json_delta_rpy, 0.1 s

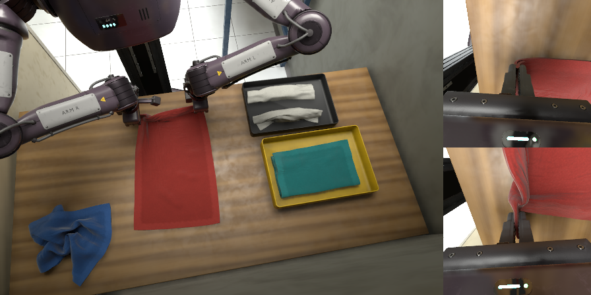R 192 -76 40, -12 1 -99, 98 -17 -12, 5. L 216 144 41, -12 1 -99, 98 -17 -12, 4. Base. Camera 701 29 1012, -30 14 -94, 32 95 3

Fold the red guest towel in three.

{"right": {"position": {"x": -1.0, "y": -0.3, "z": -0.9}, "rotation": {"roll": 0.1, "pitch": 0.5, "yaw": 0.0}, "grip": 0.01}, "left": {"position": {"x": -1.6, "y": 0.1, "z": -1.3}, "rotation": {"roll": 0.1, "pitch": 0.6, "yaw": -0.1}, "grip": 0.00}}
